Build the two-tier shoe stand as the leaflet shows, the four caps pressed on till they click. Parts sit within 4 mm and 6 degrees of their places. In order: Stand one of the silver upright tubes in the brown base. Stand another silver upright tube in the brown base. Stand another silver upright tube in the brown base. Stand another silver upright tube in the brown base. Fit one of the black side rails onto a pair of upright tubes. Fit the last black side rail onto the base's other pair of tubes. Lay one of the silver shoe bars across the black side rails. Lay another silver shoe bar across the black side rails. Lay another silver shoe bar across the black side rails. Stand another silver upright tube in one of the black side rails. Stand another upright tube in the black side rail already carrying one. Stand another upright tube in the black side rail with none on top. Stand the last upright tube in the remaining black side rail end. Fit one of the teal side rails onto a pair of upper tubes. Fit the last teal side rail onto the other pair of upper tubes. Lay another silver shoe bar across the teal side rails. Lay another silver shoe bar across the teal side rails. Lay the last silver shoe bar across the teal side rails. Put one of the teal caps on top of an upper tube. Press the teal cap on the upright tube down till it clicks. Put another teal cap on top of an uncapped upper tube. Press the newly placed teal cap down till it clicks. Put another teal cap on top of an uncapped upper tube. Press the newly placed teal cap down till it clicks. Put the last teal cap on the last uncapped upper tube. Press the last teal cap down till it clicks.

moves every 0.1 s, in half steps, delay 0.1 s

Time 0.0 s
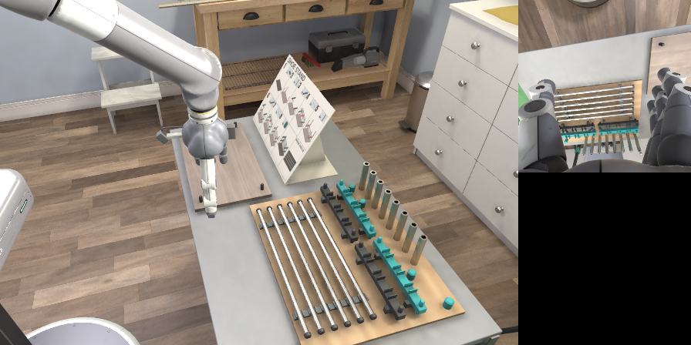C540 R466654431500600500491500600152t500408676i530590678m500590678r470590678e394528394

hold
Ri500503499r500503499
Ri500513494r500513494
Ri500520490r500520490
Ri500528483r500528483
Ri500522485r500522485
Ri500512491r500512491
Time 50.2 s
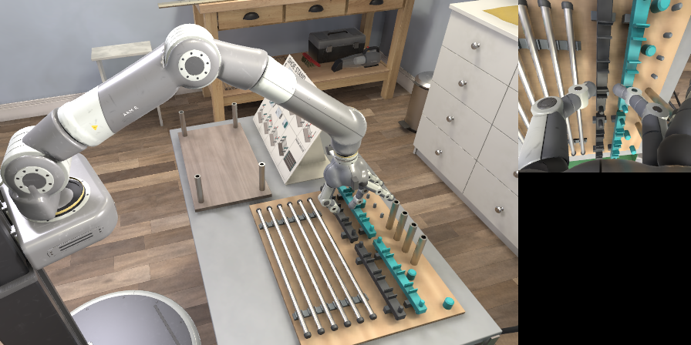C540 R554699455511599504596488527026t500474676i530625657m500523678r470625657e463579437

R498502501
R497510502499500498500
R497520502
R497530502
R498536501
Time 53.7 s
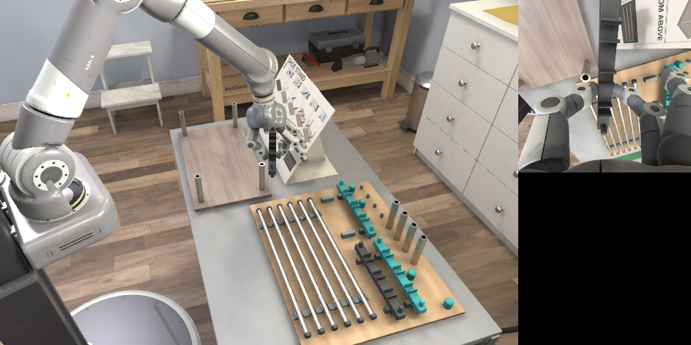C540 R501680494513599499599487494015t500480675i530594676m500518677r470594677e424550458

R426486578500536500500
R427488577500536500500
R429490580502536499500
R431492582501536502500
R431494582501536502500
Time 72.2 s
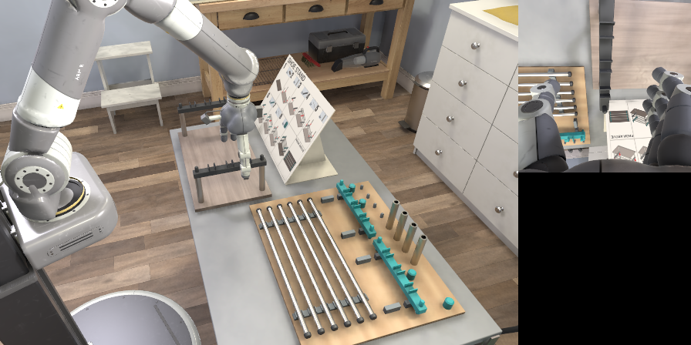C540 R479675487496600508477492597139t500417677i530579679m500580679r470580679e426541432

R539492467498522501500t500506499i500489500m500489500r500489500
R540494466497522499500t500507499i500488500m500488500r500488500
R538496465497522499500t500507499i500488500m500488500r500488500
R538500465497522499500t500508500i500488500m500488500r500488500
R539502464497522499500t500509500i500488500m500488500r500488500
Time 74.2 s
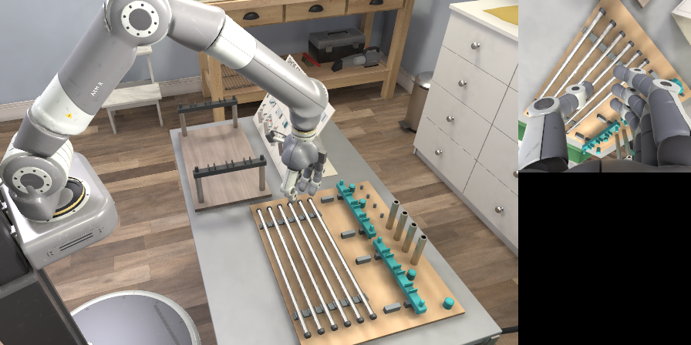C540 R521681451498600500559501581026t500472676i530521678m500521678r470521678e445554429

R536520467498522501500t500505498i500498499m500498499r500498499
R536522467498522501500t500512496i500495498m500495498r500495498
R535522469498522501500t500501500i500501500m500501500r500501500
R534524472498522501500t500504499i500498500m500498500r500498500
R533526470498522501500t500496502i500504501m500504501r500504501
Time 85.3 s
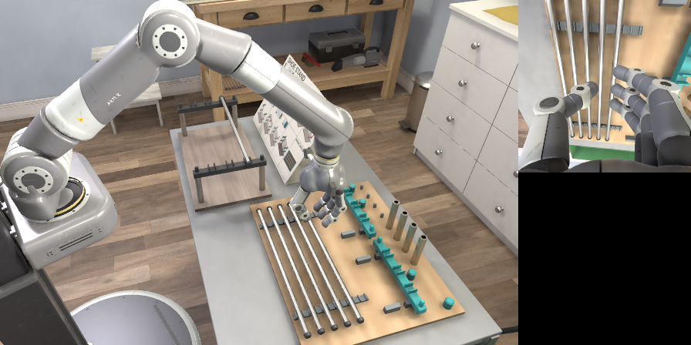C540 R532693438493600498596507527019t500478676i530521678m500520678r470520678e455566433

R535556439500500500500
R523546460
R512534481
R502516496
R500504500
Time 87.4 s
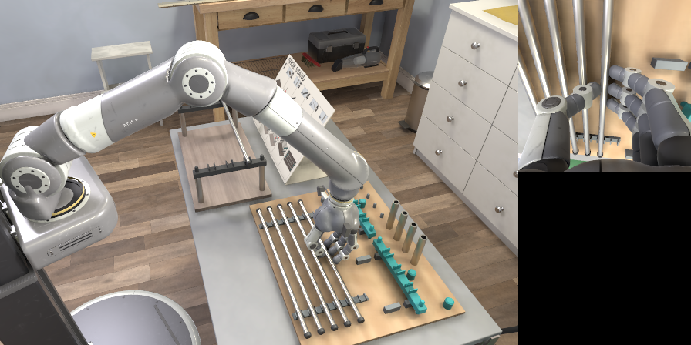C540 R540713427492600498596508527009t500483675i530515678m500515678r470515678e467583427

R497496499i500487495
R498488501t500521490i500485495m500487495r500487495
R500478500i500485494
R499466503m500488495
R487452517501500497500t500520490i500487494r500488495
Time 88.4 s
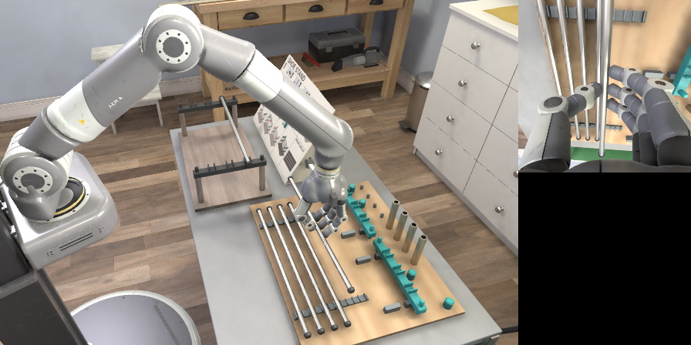C540 R531695437496600498596505527006t500485674i530514678m500514677r470514677e455566432

R444438574501500497500
R442444578501500497500
R440448579501500497500
R441452580501500497500
R439458581502500496500
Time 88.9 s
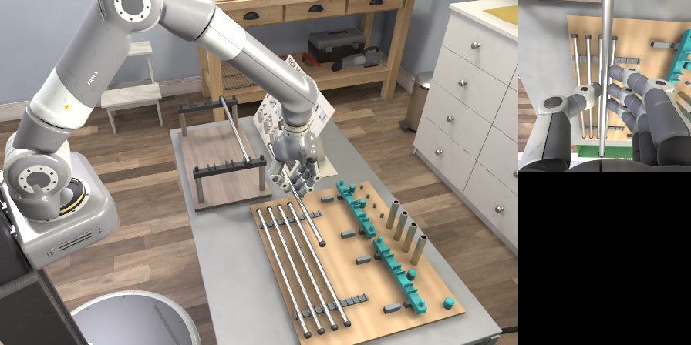C540 R515678458500600500596500527006t500485674i530514678m500514677r470514677e437550438

R437462585
R435468586502500499500
R435474586502500496500
R435478586
R434482587501500497500
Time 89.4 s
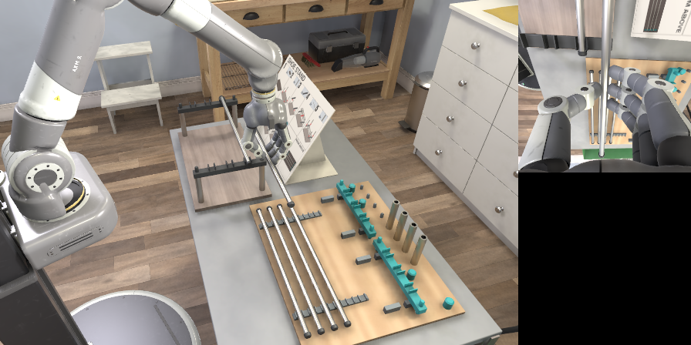C540 R497669481504600501596496527006t500485674i530514678m500514677r470514677e422543443

R435490589502500496500
R433498590502500496500
R433504590502500496500
R435510589502498496500
R434516587502498496500
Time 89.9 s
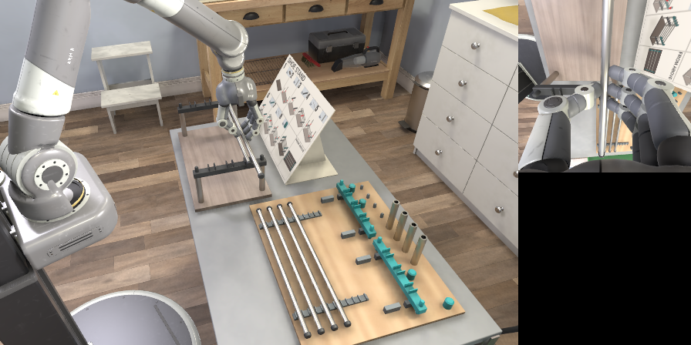C540 R479667505508600503596491527006t500485674i530514678m500514677r470514677e413541450

R435522586501500495500
R439530581
R444532574502500496500
R461528552
R477520531
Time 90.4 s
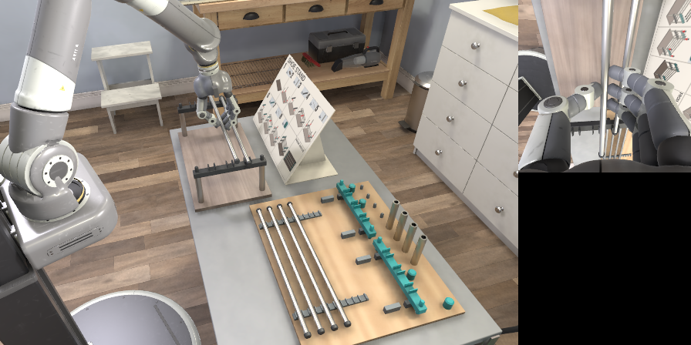C540 R462673528512599503595487527006t500485674i530514678m500514677r470514677e407545461

R491510512502500499500
hold
hold
hold
R500506500
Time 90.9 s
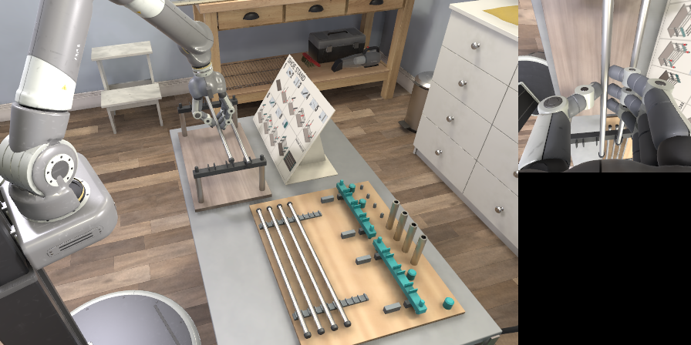C540 R458676532513599504595486527006t500485674i530514678m500514677r470514677e407546464

R498512501500502500500
R500516500
R500518500
R500518500
R500516500
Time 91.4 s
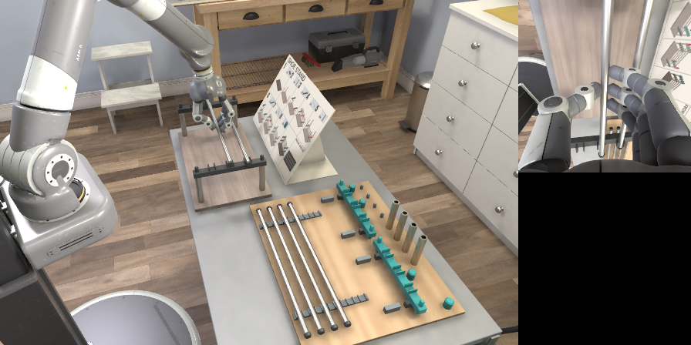C540 R458680532513599504596486526006t500485674i530514678m500514677r470514677e407548466

R500512500
R500510500
hold
hold
hold
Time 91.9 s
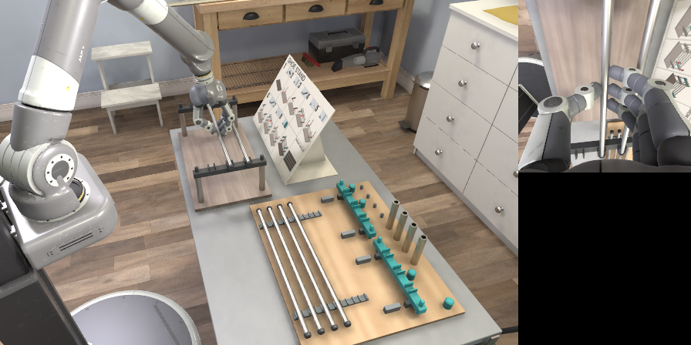C540 R458683532513599504596486526006t500485674i530514678m500514677r470514677e408549468

Rt500515494i500490497m500491497r500491497
R502498499t500505498i500497499m500497499r500497499
Rt500499500i500501500m500501500r500501500
Rt500498500i500502500m500502500r500502500
Rt500497500i500503500m500503500r500503500
R500498500t500497500i500503500m500503500r500503500
R500492500
R500484500i500503500m500502500
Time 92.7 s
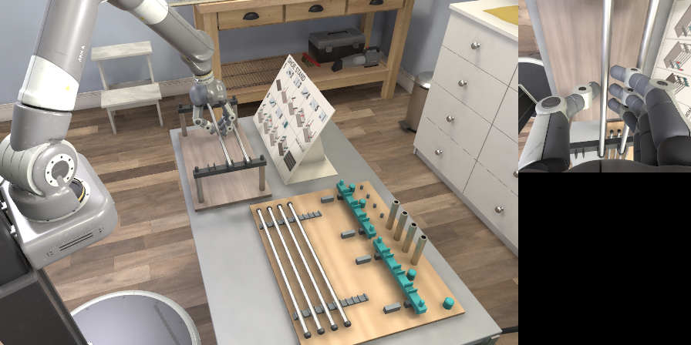C540 R458683532513599504596486526013t500481675i530517678m500517678r470518678e408549468

R500476500t500499500m500502500r500502500
R502468496t500498501
R513456483498500501500i500501500
R530448465498500504500
R550458444
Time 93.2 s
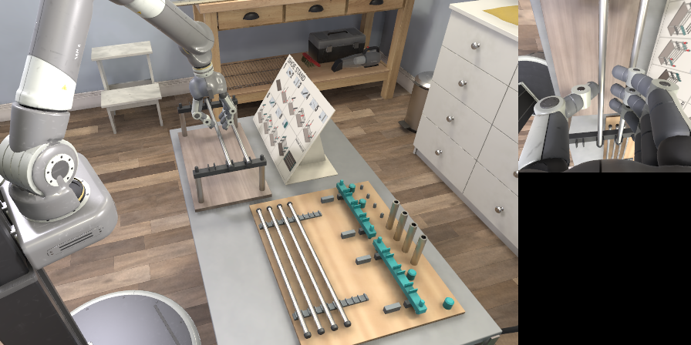C540 R459675531513599504596486526018t500479676i530520678m500520678r470520678e407546463

R566476427499500505500t500499500
R572490419499500505500
R574500418499500505500
R571506417498500504500
R573510416498500504500
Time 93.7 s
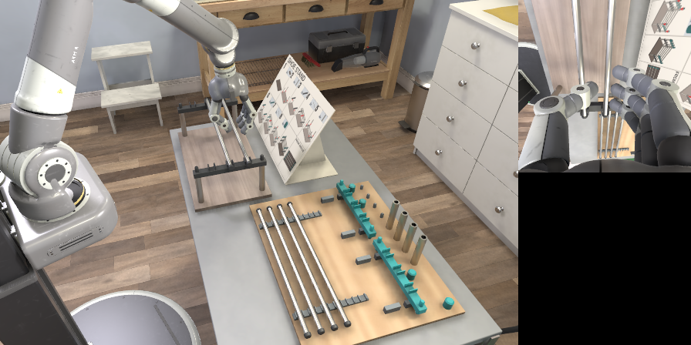C540 R477669512509600503596491526019t500478676i530520678m500520678r470520678e413543453

R571514417499500505500
R571518417499500505500
R568520416498500504500
R566522416498500504500
R566524416499500503500
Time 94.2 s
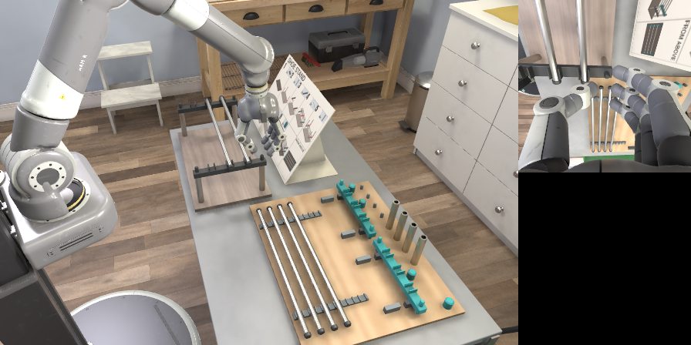C540 R496673489504600501596496527019t500477676i530520678m500520678r470520678e425546448

R563526415499500503500
R559528413498500504500
R556532412498500504500
R554534411500500504500
R550536409500500504500
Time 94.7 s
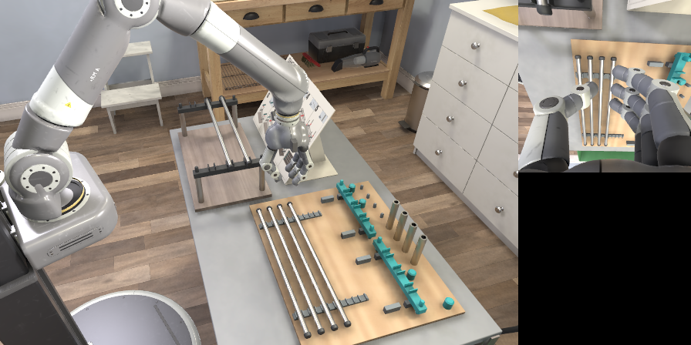C540 R514681465500600500596500527019t500477676i530520678m500520678r470520678e438552441

R545538409498500504500
R541542410
R535546408499500503500
R533550408498500504500
R528554415498500504500
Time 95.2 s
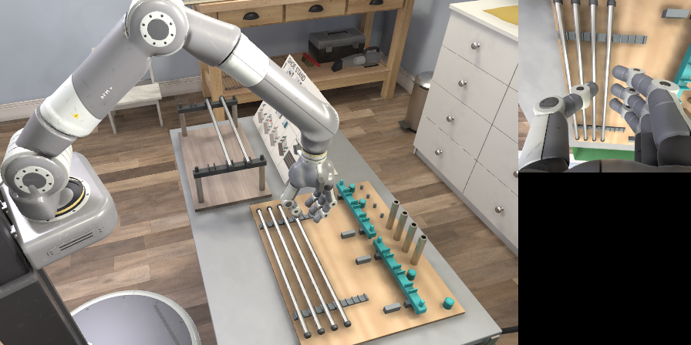C540 R526692440495600499596505527019t500477676i530520678m500520678r470520678e452562432

R522556428499500503500
R513546452
R505534478498500501500
R501518495
hold
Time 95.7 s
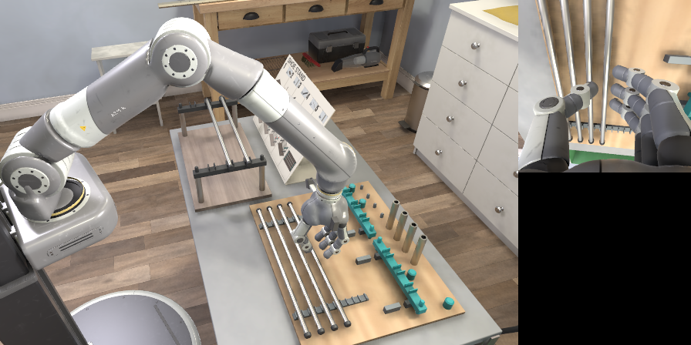C540 R531705424492600498596508527019t500477676i530520678m500520678r470520678e461572425

hold
hold
R503508505
R506518506
R503528505
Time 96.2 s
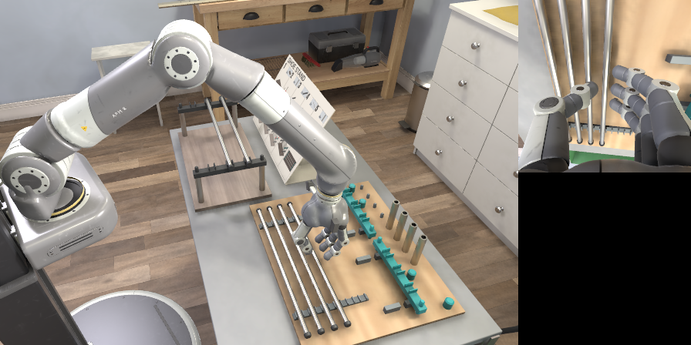C540 R531706424492600498596508527019t500477676i530520678m500520678r470520678e462573426

R501530502501498497500
R500526500
R499518498500500500500t500504500i500495500m500496500r500496500
R495510499t500504500
R492504498t500498501i500494500m500496500r500496500
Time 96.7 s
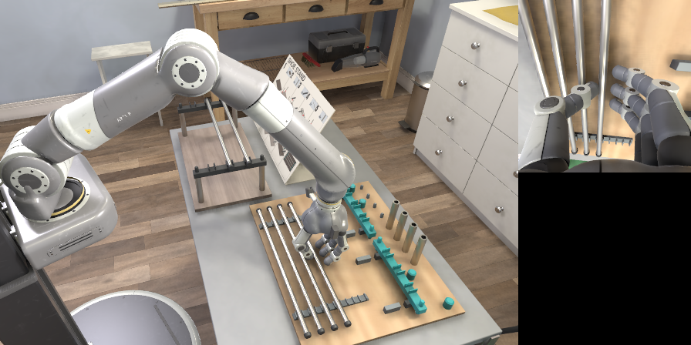C540 R532713425493600498596508528016t500480675i530519678m500520678r470520678e464577426

Ri500495500m500495500r500495500
Rt500498501i500499499m500501500r500501500
Rt500508498i500495498m500496499r500497499
R495502499t500517493i500491496m500492497r500492497
Rt500522489i500487494m500488495r500488495
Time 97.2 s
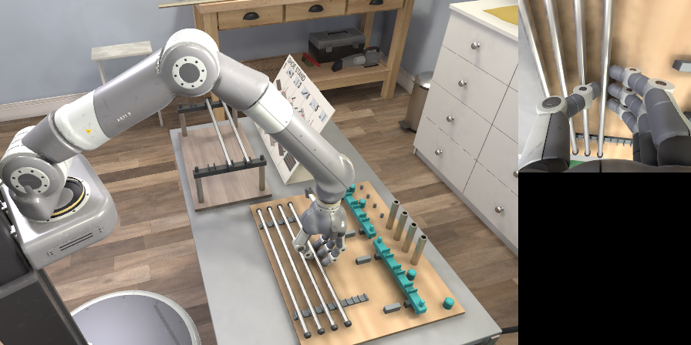C540 R531713425493600498596508528009t500483675i530515678m500516678r470516678e464577426

Ri500486494
R499494498t500521490i500485494m500487495r500488495
R500486500
R500476500
R499468503i500486495
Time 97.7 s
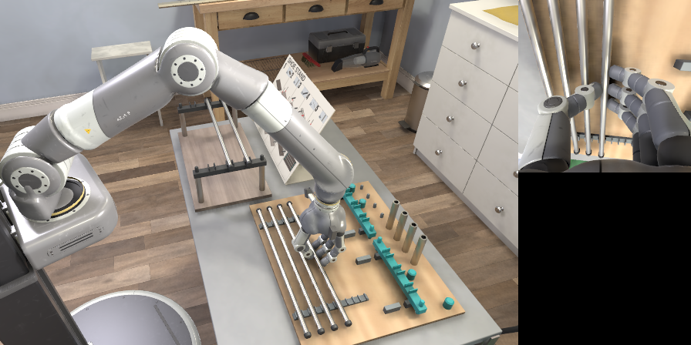C540 R531712424493600498596508527006t500485674i530514678m500515677r470515677e463576426

R496450512
R491434527501500497500
R481424549501500495500
R471424564
R468428574501500497500
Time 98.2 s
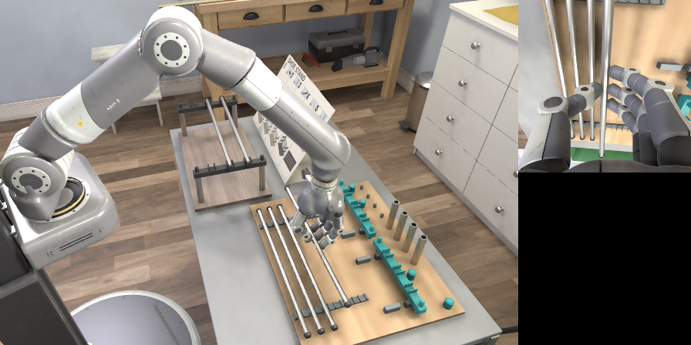C540 R529697430495600499596505527006t500485674i530514678m500514677r470515677e456566428

R463436578501500497500
R457440580501500497500
R456444581501500497500
R451448581502500496500
R448454581
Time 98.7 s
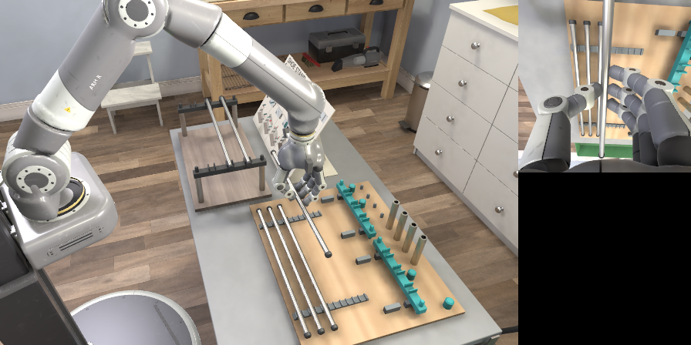C540 R518680452499600499596501528006t500485674i530514678m500514677r470515677e441552436

R443458579501500497500
R439462581501500497500
R435466582502500496500
R433472578502500496500
R432478577501500497500
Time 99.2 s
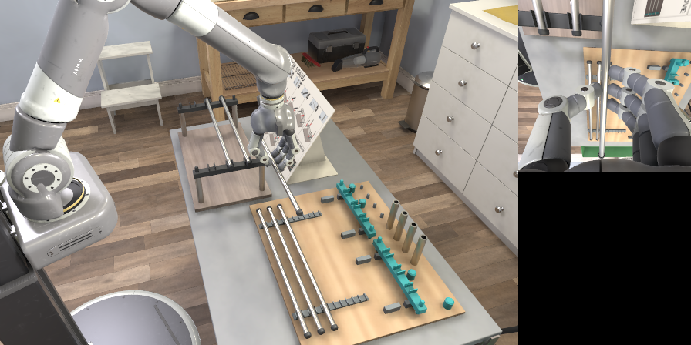C540 R502669474503600501596497527006t500485674i530514678m500514677r470515677e425543441

R427482577501500497500
R425488576501500497500
R425492576502500496500
R425498576
R424504575501500497500
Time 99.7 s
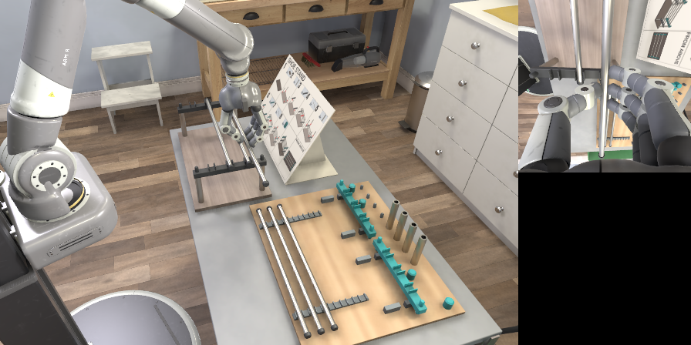C540 R481664495507600502596493527006t500485674i530514678m500514677r470515677e412539444

R424510575502500496500
R423516573502500496500
R423522570502500496500
R425528569
R430532566501500497500
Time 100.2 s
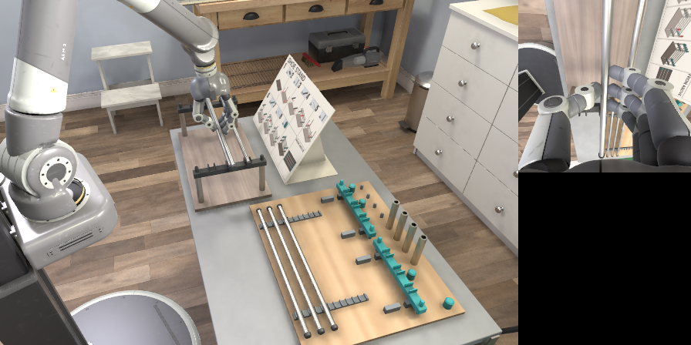C540 R460668515510599503596489527006t500485674i530514678m500514677r470515677e405539451

R438534559502498496500
R453528542
R472520524502500499500
R489510509
hold
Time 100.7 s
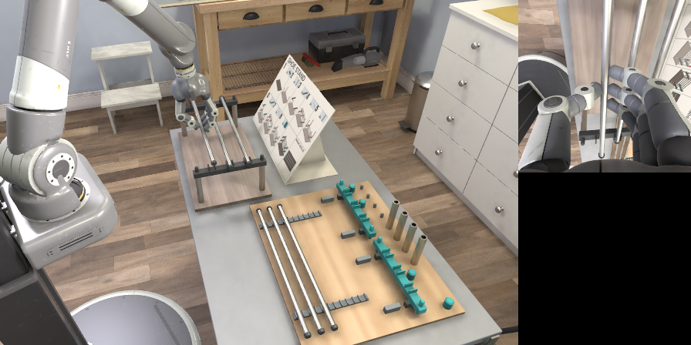C540 R445676528513599504595487527006t500485674i530514678m500514677r470515677e402542460

hold
R502498499
hold
hold
R501506502500502500500
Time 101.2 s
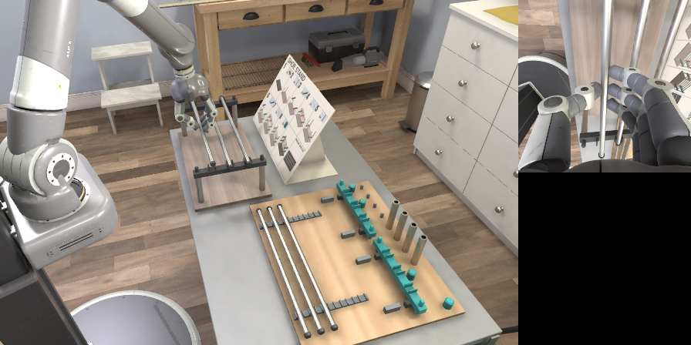C540 R445676528513599504595487527006t500485674i530514678m500514677r470515677e402542460

R501512502
R501516502500502500500
R500518500
R500518500
R500518500
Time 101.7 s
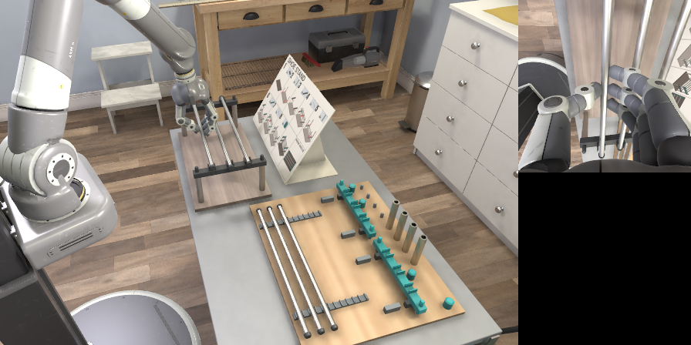C540 R445680529513599504596487526006t500485674i530514678m500514677r470515677e402544462

R500512500
R499508498
R500504500
hold
hold
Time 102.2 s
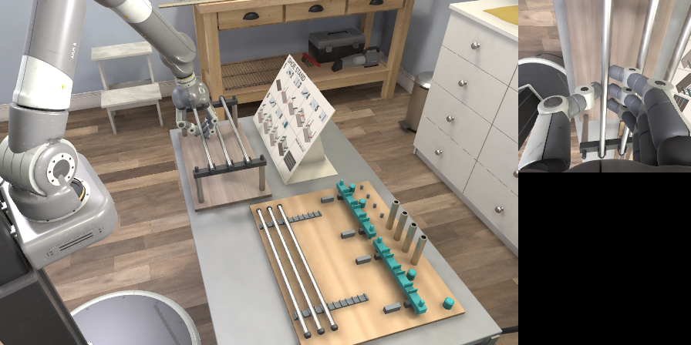C540 R445683529513599504596487526006t500485674i530514678m500514677r470515677e403545464

Rt500520491m500488496
Rt500515494i500490496m500491497r500491497
Rt500505498i500497499m500497499r500497499
Rt500499500i500501500m500501500r500501500
Rt500498500i500502500m500502500r500502500
Rt500497500i500503500m500503500r500503500
Ri500503500m500503500r500503500
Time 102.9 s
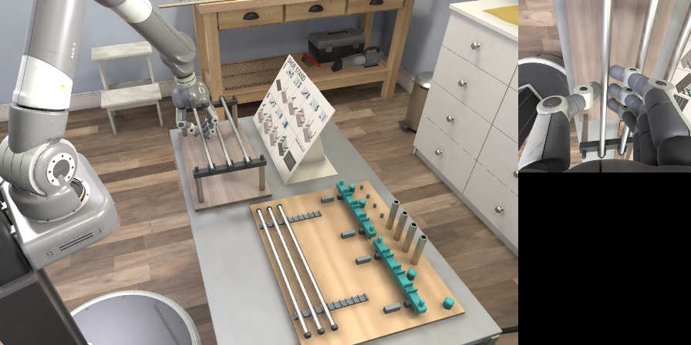C540 R445683529513599504596487526010t500483675i530515678m500516678r470516678e403545464

R500498500t500498500
R500488500
R500476500t500498500i500503500m500502500r500501500
R501474497t500498501m500502500r500502500
R501478497t500497501
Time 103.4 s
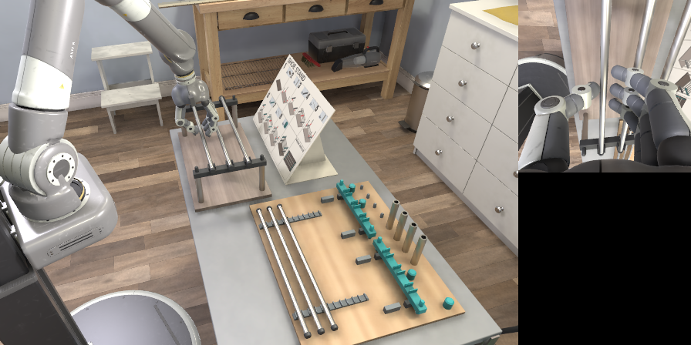C540 R445680529513599504596487526015t500480675i530519678m500519678r470519678e402544463

R500488500
Rm500501500
hold
hold
Rt500499500i500501500m500501500r500501501
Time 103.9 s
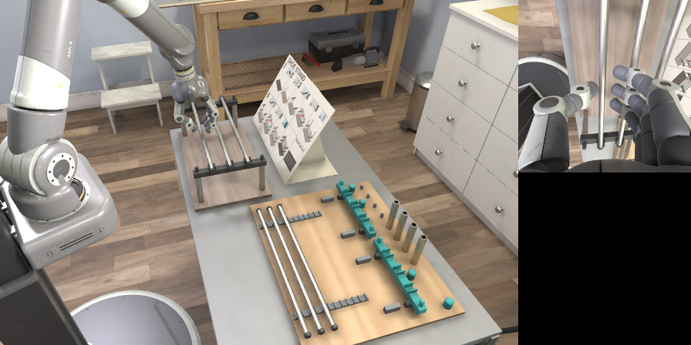C540 R445677529513599504596487526020t500478676i530521678m500521678r470521678e402543461

Rt500489504i500516504m500510503r500514504
Rt500467507i500544505m500532506r500547505
Rt500444504i500573496m500552504r500578493
Rt500444498i500576483m500553498r500584478
R500498500t500457494i500554480m500541494r500559475
Rm500522494
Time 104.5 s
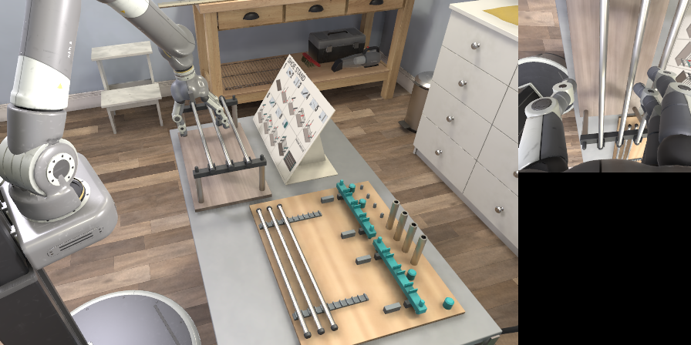C540 R445677529513599504596487526113t500432683i530588679m500568684r470593677e402543461

Rt500488496i500516489r500512490
Ri500512490
R502498499t500502498m500497499
R510490489499496498500t500511499i500505496m500488500r500501499
R521482478496494498500t500510499m500488500
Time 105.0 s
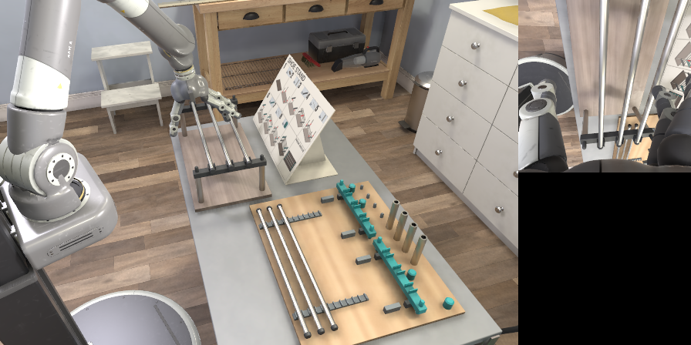C540 R445677529513599504596487526152t500409677i530622659m500589678r470624657e402543461

R544476457493490500500t500510499m500489500
R563476443491486501500t500508499m500489499
R574482434491486501500t500507500m500489500
R578486432490486499500t500506500m500488500
R579488433489484497500t500507500m500488500
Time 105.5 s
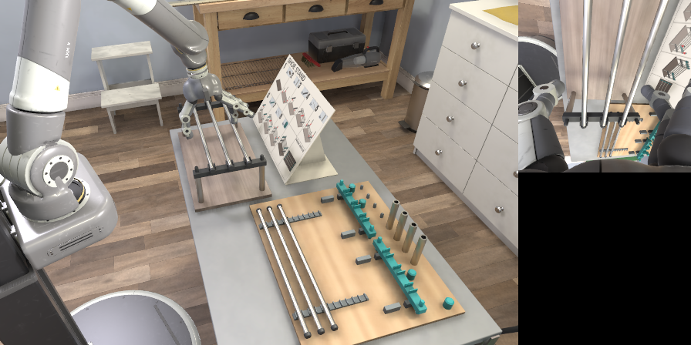C540 R459672516513599499592488536122t500424676i530625657m500569678r470625657e405540455

R580490435489484497500t500508500m500488500
R581494437490486499500t500508500m500488500
R584496437490486499500t500508500m500488500
R585498439491486496500t500509500m500488500
R584498442490486495500t500509500m500488500
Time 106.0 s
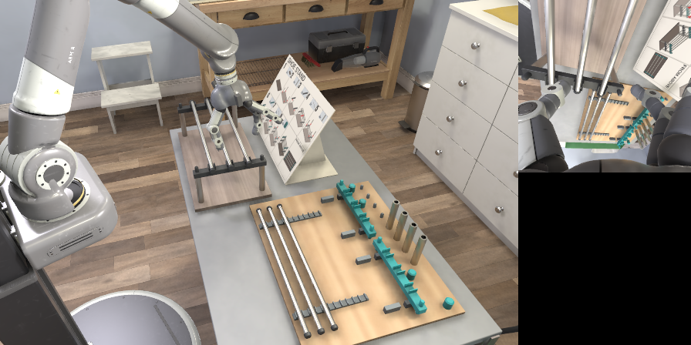C540 R481669499515599492586491551094t500434676i530625657m500552678r470625657e413541451

R585500444490486495500t500510500m500488500
R589502446491486496500t500510500m500488500
R589506446491486496500t500510500m500488500
R588506449492484495500t500510500m500488500
R589506450491484494500t500511500m500495500
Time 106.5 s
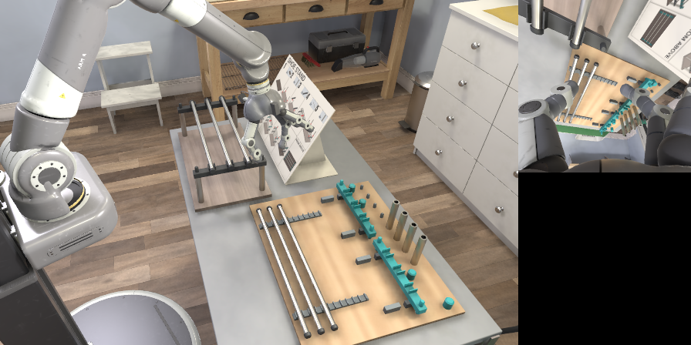C540 R505670483520597486578493563064t500447676i530625657m500534678r470625657e423546450

R590508452491486494500t500512500m500495500
R591512454491486494500t500512500m500497500
R592512456491486494500t500513499
R593512457491486494500t500513499
R593514460493486492500t500504499m500494499r500499501
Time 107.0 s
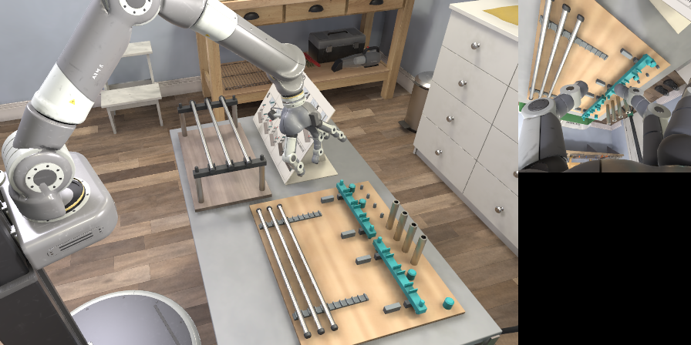C540 R531672471526595482567496574040t500463676i530625657m500526678r470625657e436554449

R594518462493484492500t500509497i500497503m500483494r500495504
R595520463493484492500t500502500i500500499m500499500r500501500
R595520468493486492500t500509498i500498501m500492497r500498502
R594522471492486491500t500501501i500502498m500510503r500503498
R594524471494484490500r500501499
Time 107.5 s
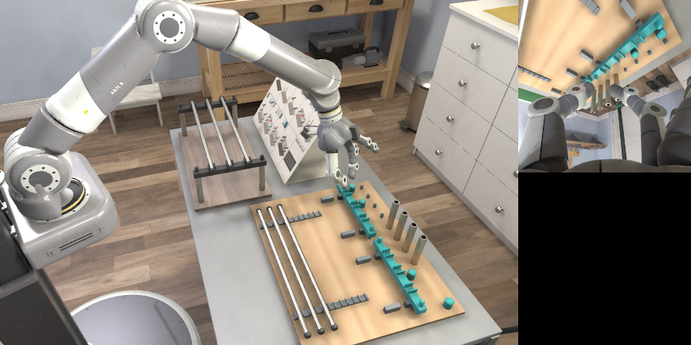C540 R557677460533592479556498583022t500472675i530623658m500518676r470624658e451567448

R596526472494484490500
R592526474495486491500t500499501
R583528482495488491500
R561524489498490492500
R536516494499492494500
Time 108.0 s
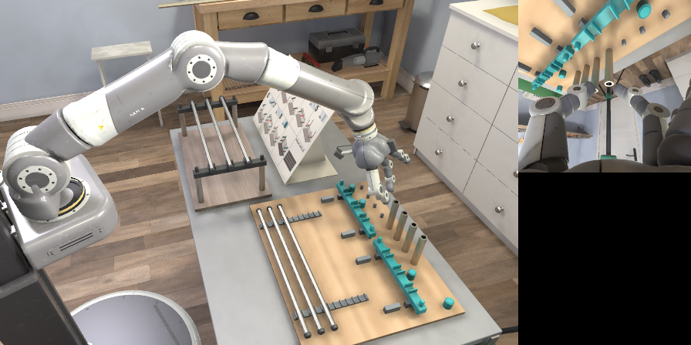C540 R582684453542588478545500589029t500473676i530625657m500525678r470624657e465587444

R515506498
hold
hold
hold
R500510504
